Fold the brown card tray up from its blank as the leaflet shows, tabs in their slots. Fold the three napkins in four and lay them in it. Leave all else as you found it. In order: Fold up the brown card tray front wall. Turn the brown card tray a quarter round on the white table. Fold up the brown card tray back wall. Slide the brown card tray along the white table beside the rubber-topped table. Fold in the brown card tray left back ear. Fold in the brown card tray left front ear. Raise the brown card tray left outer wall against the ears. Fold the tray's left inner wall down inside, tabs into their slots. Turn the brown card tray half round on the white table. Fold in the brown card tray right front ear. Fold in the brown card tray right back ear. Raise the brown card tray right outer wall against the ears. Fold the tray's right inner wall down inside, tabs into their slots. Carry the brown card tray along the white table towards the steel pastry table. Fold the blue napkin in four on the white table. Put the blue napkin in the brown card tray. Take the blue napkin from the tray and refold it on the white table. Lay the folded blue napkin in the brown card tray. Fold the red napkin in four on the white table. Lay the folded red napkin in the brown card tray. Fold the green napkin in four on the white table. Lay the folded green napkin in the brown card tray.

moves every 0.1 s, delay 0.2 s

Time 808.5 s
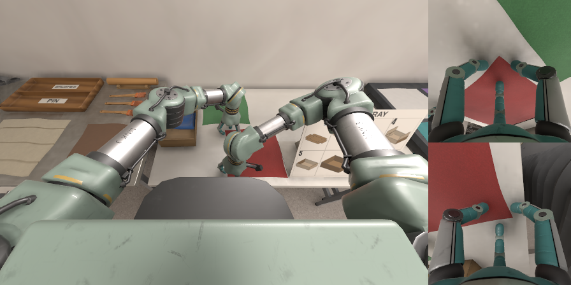C557 R520648305502600502428502430046t500469647i526515647m473516647e580560320 L521648362502600499527501596046t500531647i527484647m473485647e467567321 E500557

L499499498
R499500499 L499500498
R499501499 L499501498
R499502499 L499502498
R499502499 L499502498
R499502499 L499503498
hold
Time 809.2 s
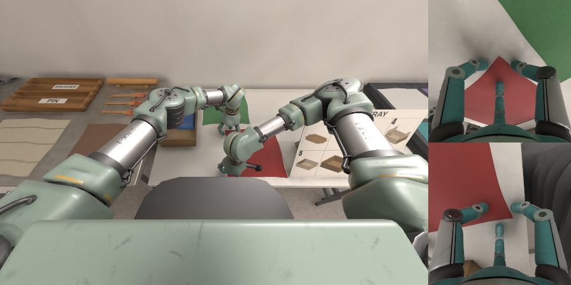C557 R520648305502600502428502430046t500469647i526515647m473516647e580560320 L521649362502600499527501596046t500531647i527484646m473485647e467567320 E500557

R500502499 L499502499
hold
Ri501502500
hold
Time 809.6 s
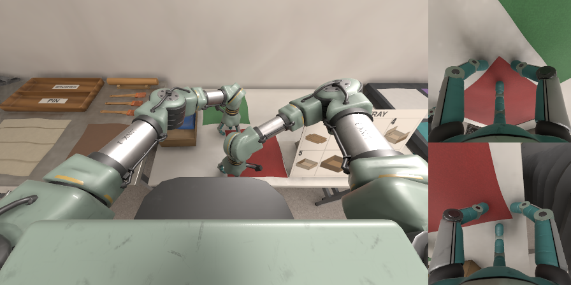C557 R520649305501600502428502430045t500469647i527514646m473515646e580561320 L521649362502600499527501596046t500531646i527485646m473485646e468568321 E500557

Ri501502501m500501501 Lm499499500
R500501499 Li499500501
hold
Rt500504500i497500501m503499501 Lt500497501i497502501m503502501
Rt500505500i496498500m504498500 L499501498t500496500i496502500m504502500
Rt500505500m505498500 Lt500495500i496503500m504503500
Rt500505500i495498500m505497500 Lt500494500i496503500m505503500
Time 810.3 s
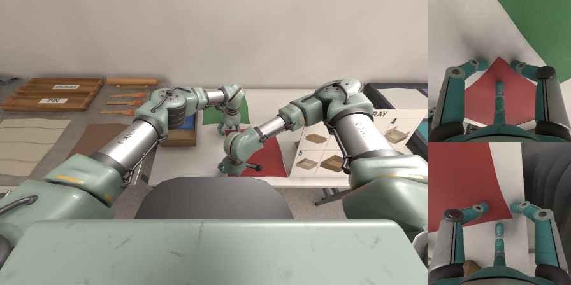C557 R520649305501600502428502430043t500471647i526515647m474515647e581561320 L521649363501600499527501596044t500530647i526484647m474485647e468568321 E500557

Rt500505500i496498500m505497500 Lt500495500i496502500
Rt500505500i496498500m504497500 Lt500495500i496502500m504502500
Rt500505500i496498500m504497500 Lt500495500i496502500m505503500
Rt500505500i496498500m504498500 Lt500495500i496502500
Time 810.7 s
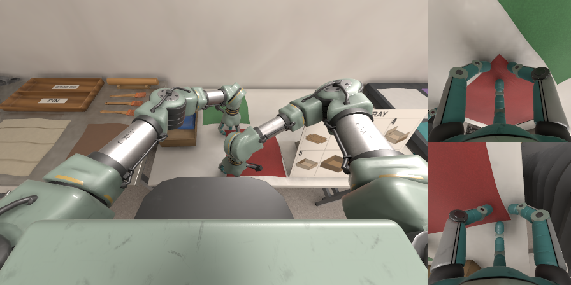C557 R520649305501600501428502430032t500477646i522513646m479512647e580561320 L521649362502600499527501596033t500523647i522487646m479488647e468568321 E500557

Rt500505500i496498500m504498500 Lt500495500i496502500m504503500
Rt500505500i496498500m504498500 Lt500495500i496502500m504503500
Rt500505500i496498500m504497500 Lt500495500i496502500m504503500
Rt500505500i496497500m504497500 Lt500495500i496502500m504503500
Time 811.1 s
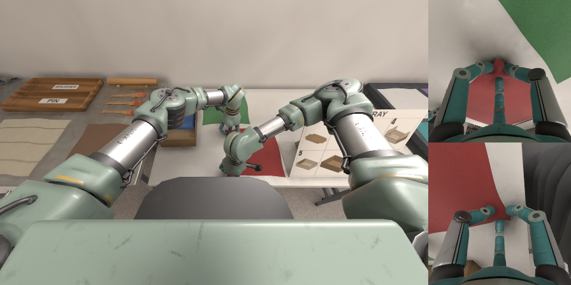C557 R520649305501600502428502430022t500482647i517510646m483510646e580561320 L521649362502600499527501596023t500518647i518490646m483489647e468568321 E500557

Rt500500499i496497500m504497500 Lt500495500i496502500m505504500
R499501497i496497500m504498500 Lt500495500i496503500m500501500
Rt500499500i496497500m504498500 Lt500495500i496503500
Ri496498500m504498500 L497502500t500495500i496503500
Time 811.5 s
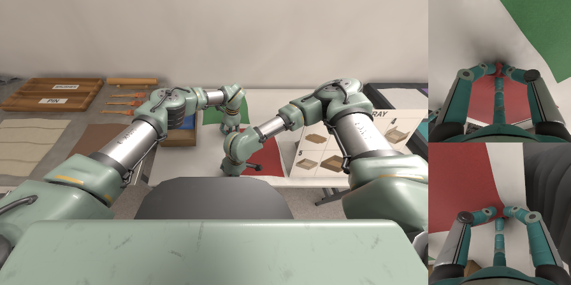C557 R520649306502600502428503430013t500485647i513507646m488507646e580561320 L521649362502600498527501596013t500512647i514492647m486491647e468568321 E500557

Rt500499500i496498500m504498500 Lt500495500i496503500
R500501499i496498500m504498500 Lt500495500i496503500
Ri496498500m504498500 Lt500494500i495504500
R500502499i496498500m505498500 L498502498t500498499i495504499
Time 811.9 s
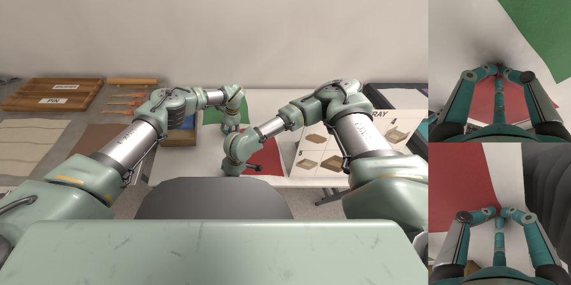C557 R520649305501600502428502430007t500484646i509505646m492504647e580561320 L521649362502600499527501596008t500507647i510493647m485490647e468568321 E500557

Ri495498500m505498500 Lt500494497i494505497m506504498
R500502500i494497499m506498499 Lt500488493i487509492m513508494
R501502500i497500498m504500498 L498502498t500483491i482512488m518511490
R501502500t500506498i490496494m510496494 Lt500483490i481512487m515510491
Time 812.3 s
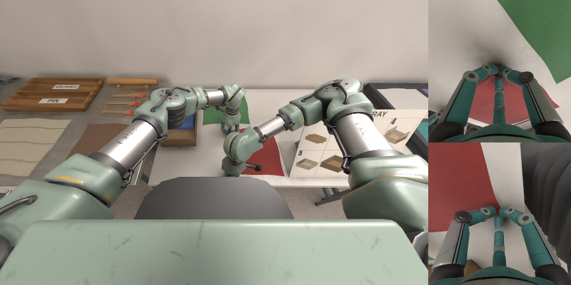C557 R520648305501600502428502430006t500483646i508503648m493502648e580561320 L521648363502600499527501596007t500507648i509494648m486491647e468568321 E500557

R501501500t500511496i484493490m516493490
Rt500513494i480490487m520491487
R500501499t500510495
Ri481492488
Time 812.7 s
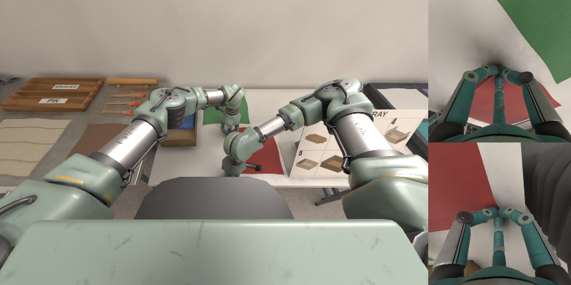C557 R520649305501600501428502430002t500487645i507501647m494501647e580561320 L521648362502600499527501596003t500506648i509493647m490493645e468567321 E500557

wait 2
R500496499 L498496498
R500490499 L498491498
R500485499 L498486498
R499482499 L499482498
R499482499 L499482497
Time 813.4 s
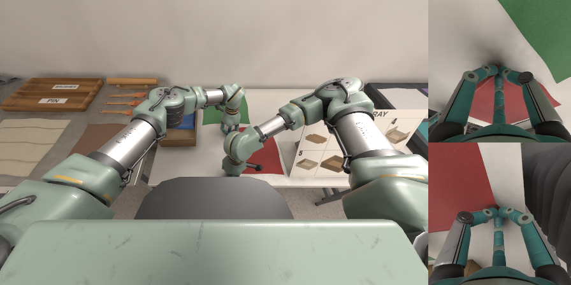C557 R520647305501600502428502430002t500487645i507501647m494501647e580560320 L521647362501600499527501596003t500506648i509493647m490493645e467567321 E500557

R499484499 L499482498
R499488499 L498488498
hold
hold
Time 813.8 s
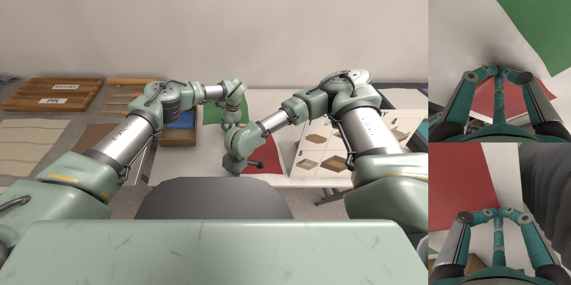C557 R520642305501600502428502430002t500487645i507501647m494501647e580555320 L521642362502600499527501596003t500506648i509493647m490493645e465563322 E500557

L499498499
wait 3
R498499501t500507496i484494490m516494490 L499500497
R497499503t500497499i498502496m501502496 L498502497
R496498504t500486501i514511499m485511499 L498503496
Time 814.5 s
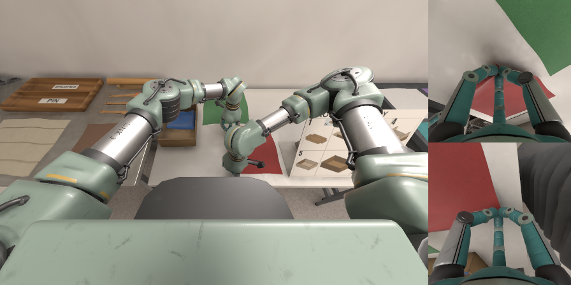C557 R520641305501600502428502430002t500487645i507501647m494501647e580554321 L521641362502600499527501596003t500506648i509493647m490493645e465562322 E500557

R496498504t500482502i519514500m480514500 L498504496
R496498503i520513502m480514502 L499503496
R496499503i511507501m489507501 L499504495
R496499504 L499503496
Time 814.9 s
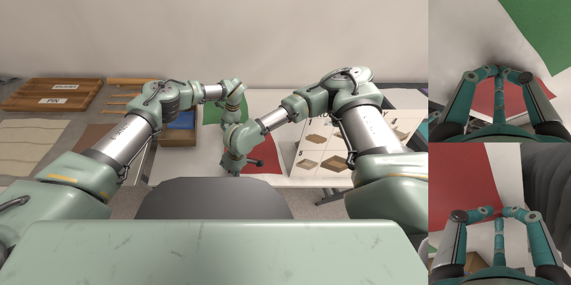C557 R519641306502600502428502430025t500476646i516509645m484509645e580553321 L521642361502600499527501596003t500506648i509493647m490493645e464563322 E500557

R496499504 L498504495
R496498504 L498503496
R496498503 L498504496
R497498502
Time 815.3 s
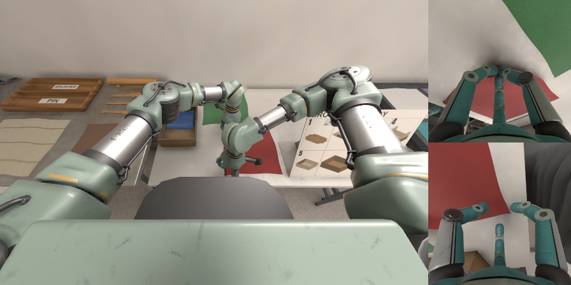C557 R518641308502600501428502430046t500469647i527516646m473516646e579553321 L521644360502600499527501596003t500506648i509493647m490493645e464564322 E500557

R498499501 L499501497
hold
R499499499
hold
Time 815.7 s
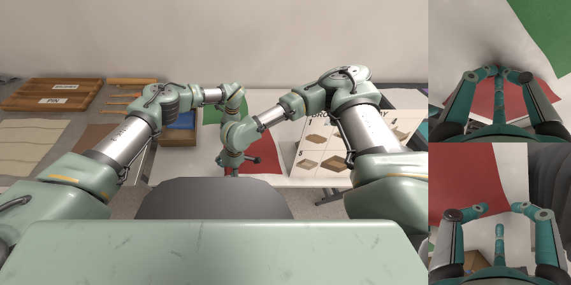C557 R517641309502600502428502430046t500469647i527516646m473516646e578553321 L520645360502600499527501596003t500506648i509493647m490493645e464565322 E500557

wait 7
R499503498
R499508497
R499512496
R499513497499500501500
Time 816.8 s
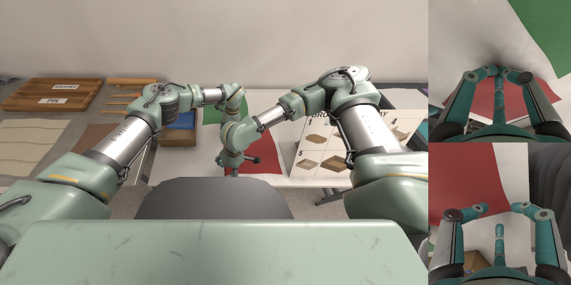C557 R517641309502600502428502430046t500469647i527516646m473516646e578553321 L520645359502600499527501596003t500506648i509493647m490493645e464565322 E500557

R499513496
R499513497
R499509497
hold
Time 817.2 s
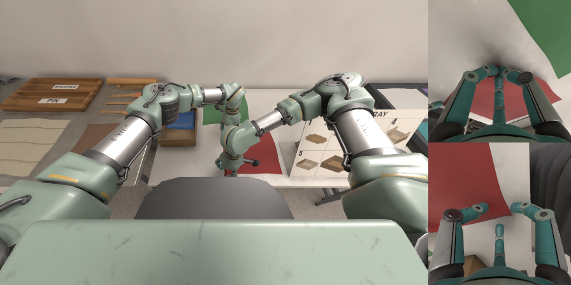C557 R517645308501600501428501430046t500469647i527516646m473516646e578557321 L520645359502600499527501596003t500506648i509493647m490493645e464565322 E500557

hold
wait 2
R499500499
R499501499
hold
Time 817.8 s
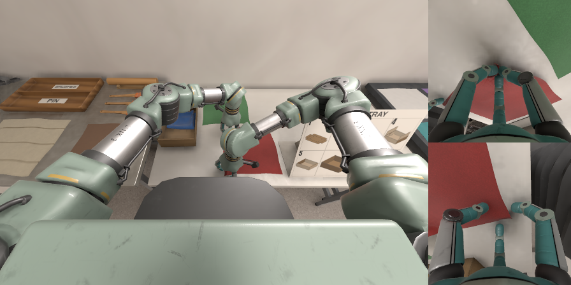C557 R517648308501600500428501430046t500469647i527516646m473516646e578560320 L520645359502600499527501596003t500506648i509493647m490493645e464565322 E500557

R500502499
R500502499
R500502499
Ri499500500
hold
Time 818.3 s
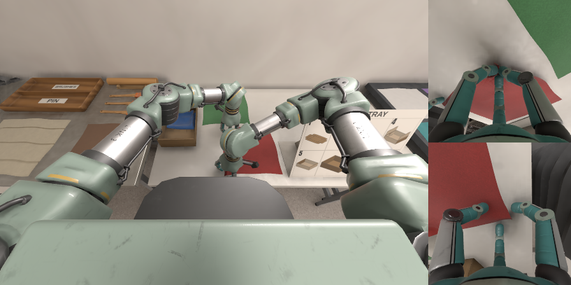C557 R517649308500600501428501430046t500469647i527516646m473516646e578560320 L520645359502600499527501596003t500506648i509493647m490493645e464565322 E500557

hold
Ri499499501m500500501 L498499496
L497499493
L496500491
R500501499 L496500491
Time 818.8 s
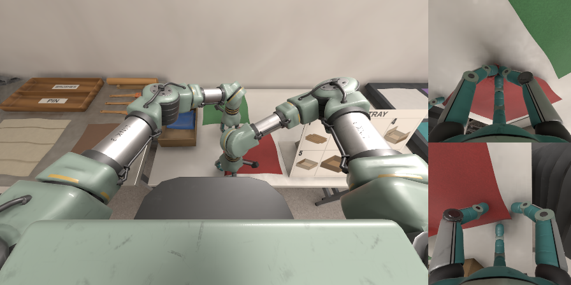C557 R517649308500600501428501430046t500469646i527516646m473516646e578560321 L520646359502600499527501596003t500506648i509493647m490493645e464565322 E500557

hold
L498499496
hold
Ri499500500
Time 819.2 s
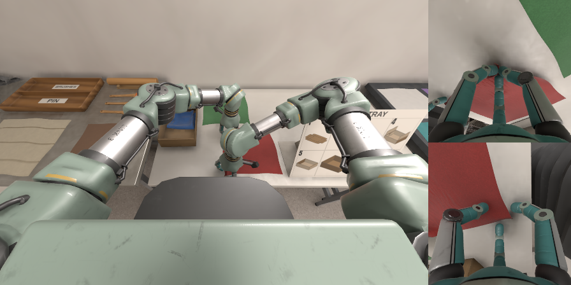C557 R517649308500600500428500430046t500469647i527515647m473515647e578560320 L519646357502600499527501596003t500506648i509493647m490493645e461565323 E500557

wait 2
Rt500505500i495497500m505497500
hold
Rt500505500
Rt500505500i495497500m505497500
Rt500505500m505497500
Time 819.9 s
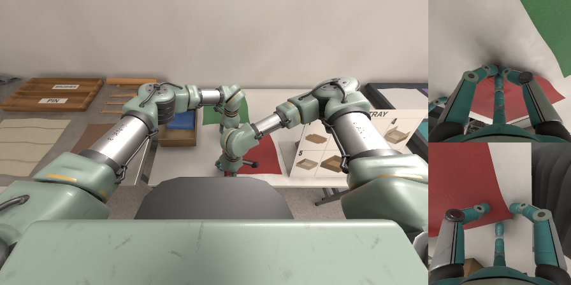C557 R517649308500600500428500430039t500472647i524514647m476514647e578560320 L519646357502600499527501596003t500506648i509493647m490493645e461565323 E500557

Rt500505500i496498500
Rt500505500i496498500m505497500
Rt500505500i496498500m504498500
Rt500505500i496498500m504498500
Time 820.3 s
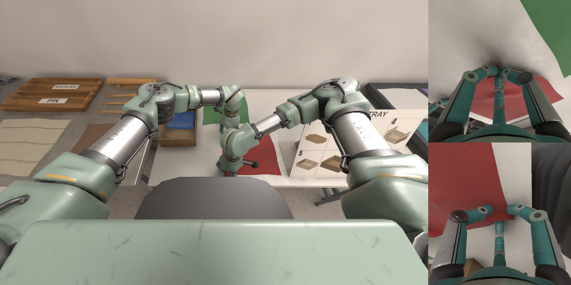C557 R517649308500600500428501430030t500478646i520512647m480511647e578560320 L519646357502600499527501596003t500506648i509493647m490493645e461565323 E500557

Rt500504500i496498500m504498500
Rt500504500i496498500m504498500
Rt500504500i496497500m504498500
Rt500504500i496497500m504498500
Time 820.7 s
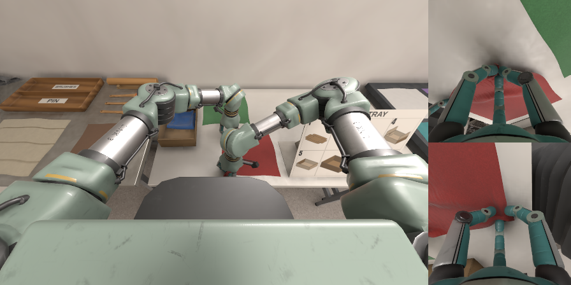C557 R517649308500600501428501430018t500484646i516509646m485509647e578560320 L519646357502600499527501596003t500506648i509493647m490493645e461565323 E500557

Rt500504500i496497500m504497500
Rt500504500i496498500m504497500
Rt500504500i496498500m504497500
Rt500504500i495498500m505497500
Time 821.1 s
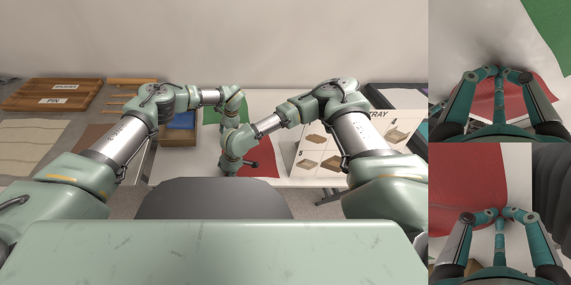C557 R517649308500600501428501430009t500489646i512507646m489507647e578560320 L519646357502600499527501596003t500506648i509493647m490493645e461565323 E500557

Rt500505500i495497500
Rt500502499i494497499m502499499
Rt500501499i495497499
R500502498t500508496i491495495m510494495
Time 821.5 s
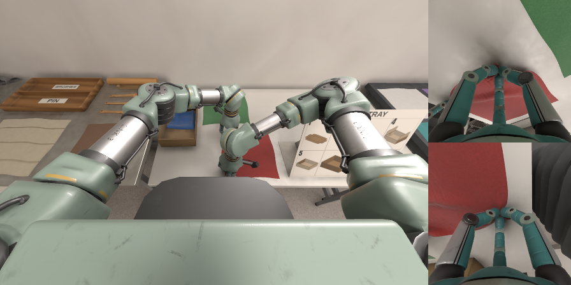C557 R517648308500600501428501430004t500491648i509505648m490506648e578560321 L519646357502600499527501596003t500506648i509493647m490493645e461565323 E500557

R500501499t500513494i486492491m516491491
Rt500517491i481489487m520489487
hold
hold
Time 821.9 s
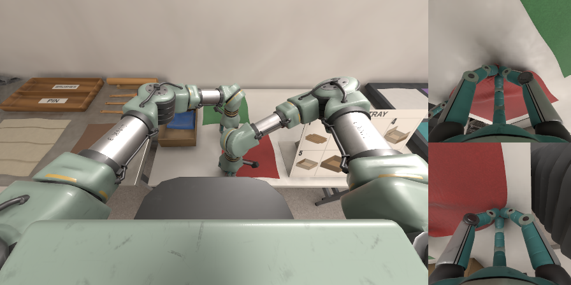C557 R517648308500600500428501430002t500492647i507505648m491505648e578560321 L519646357502600499527501596003t500506648i509493647m490493645e461565323 E500557

Rt500515492
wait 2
R500492499 L499492500
R500484498 L498485501
R499476498 L497479501
R499473498 L496477501
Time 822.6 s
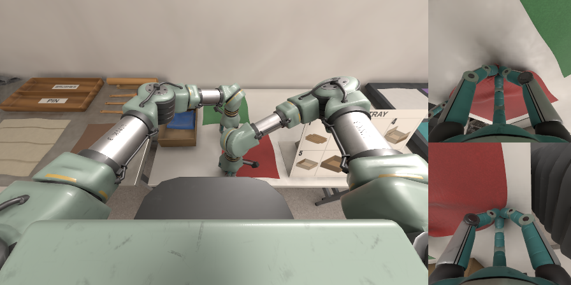C557 R517648308501600500428501430001t500493647i507505647m491505647e578560320 L519645357502600499527501596003t500506648i509493647m490493645e461565323 E500557

R498473498 L495476501
R498473498 L495476502
R498473498 L495475503
R498473498 L495476503
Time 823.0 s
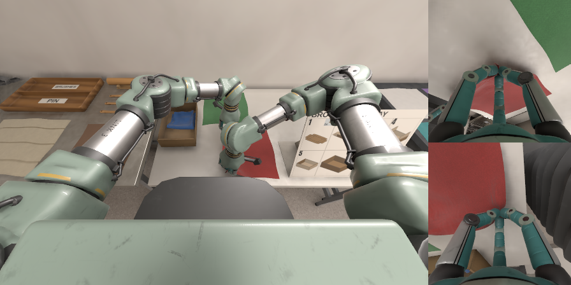C557 R517639308500600501428501430001t500493647i507505647m491505647e578553321 L518638358502600499527501596003t500506648i509493647m490493645e459560324 E500557

R498473498 L494476503
R498474498 L494477502
R498481498 L496483501
hold
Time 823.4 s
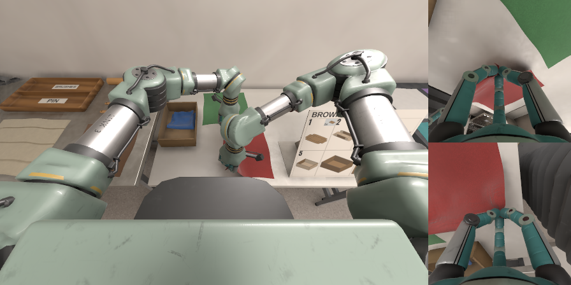C557 R516631307501600501428501430001t500493647i507505647m491505647e578545321 L517631359502600499527501596003t500506647i509493647m490493645e457555325 E500557

hold
hold
hold
L499498499500500500500
hold
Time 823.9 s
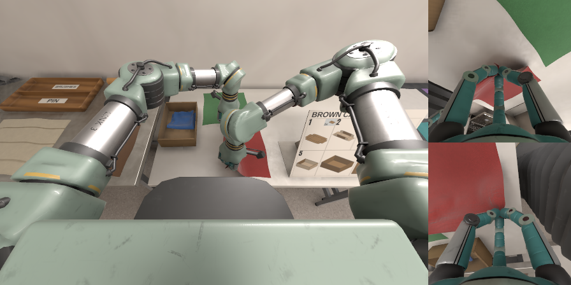C557 R516627307501600501428501430001t500493647i507505647m491505647e578541321 L516628360502600498527501596003t500506647i509493647m490493645e456552325 E500557

R499499498
R497494498 L496493499500500501500
R492484499500499502500 L492483499500500503500
R488474499500499504500 L488474499501500504500
R485468499500500505500 L485468498501500505500
R485466498500500505500 L485467498501500505500
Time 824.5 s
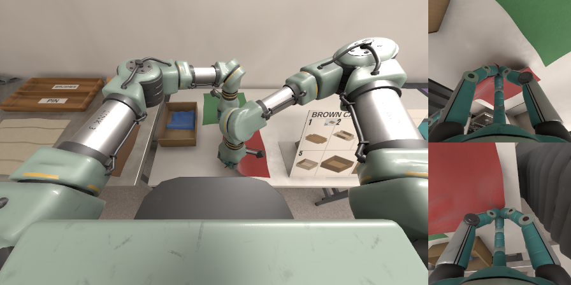C557 R515625307500600501429500430001t500493647i507505647m491505647e577540321 L515625359500600498527502596003t500506647i509493647m490493645e456551325 E500557

R485466499500500505500 L485466498500500506500
R485467499499500505500 L485466498500500506500
R485467500499500505500 L485466498500500506500t500484491
R484468500499500505500 L484467498501500505500
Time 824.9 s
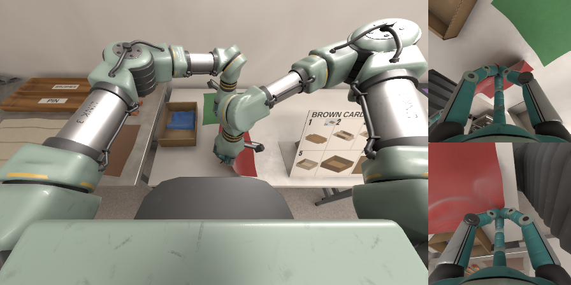C557 R510615308494600501429496430001t500493647i507505647m491505647e577532321 L510614360494600499527502596003t500506647i509493647m490493645e454542325 E500557

R483468499500500505500 L484468499501500505500
R482470499500500505500 L483470498501500505500
R481473498500500506500e499492498 L481473499500500506500
R480475499500500506500e497495499 L479475498500500506500
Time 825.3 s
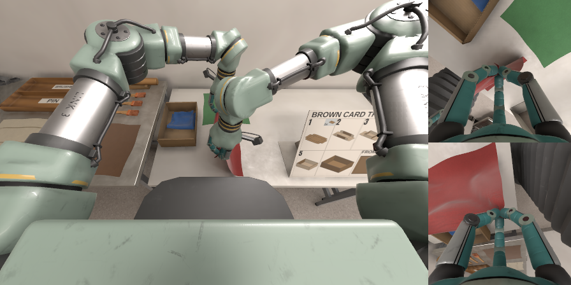C557 R505604308488599500429491430001t500493647i507505647m491505647e577525319 L505604359488599500527503596003t500506647i509493648m490493645e452534325 E500557

R479478499500500506500 L479478498500500506500
R478479499500500506500 L479478499500500506500
R478480499500500506500 L478479499500500507500
R478480498500500506500 L477479499500500507500
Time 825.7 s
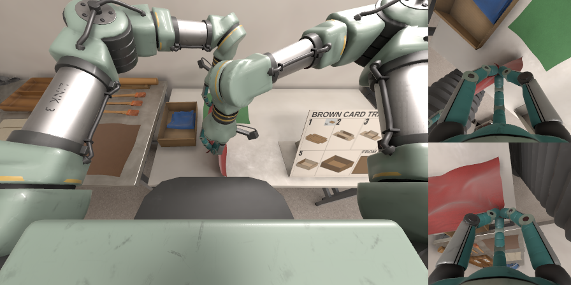C557 R498596308482598500430487430001t500493647i507505647m491505647e576522319 L499596359481598500527505596003t500506647i509493648m490493645e450526324 E500557

R478479498500500506500 L477479498500500506500
R478479498500500506500 L477480498500500506500
R477479498500500507500 L478479499500500506500
R481483499 L482483499500500505500
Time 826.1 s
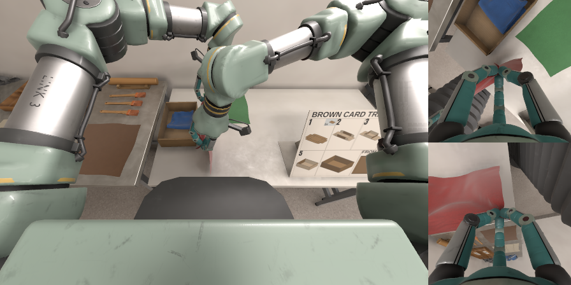C557 R491590308475597500431482430001t500493647i507505647m491505647e573519319 L491590359474597500526507596003t500506647i509493648m490493645e448520322 E500557

R488489499500500504500 L489488499
hold
hold
hold
